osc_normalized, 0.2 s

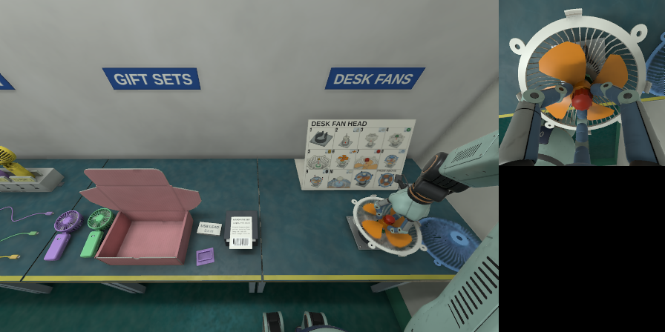R 329 -255 134, 0 -1 -100, -62 -79 0, 32, tips 0 -24 147, 20 12 146, -21 12 147. Base. Camera 53 210 708, 67 0 -74, 0 -100 0

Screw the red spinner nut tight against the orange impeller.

[0.000, 0.000, 0.000, 0.000, 0.000, 0.000, 0.46, 0.000, -0.030, -0.004, 0.033, 0.015, 0.001, -0.029, 0.016, 0.000, 0.000, 0.000, 0.000]
